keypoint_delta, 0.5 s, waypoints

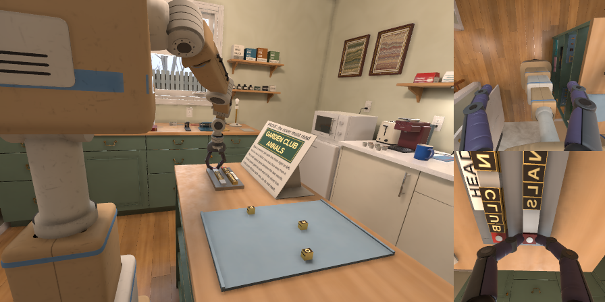R -42 384 1026, -5 99 15, -96 -1 -28, 17, tips 0 -17 145, 0 17 145. L -571 15 807, 0 100 0, 96 0 28, 126, tips 0 75 146, 0 -74 147. Base. Camera 416, 2 27 96, 100 -6 0

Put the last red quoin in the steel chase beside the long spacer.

R500506498485501496513501504t500526487i500462477 L499500500
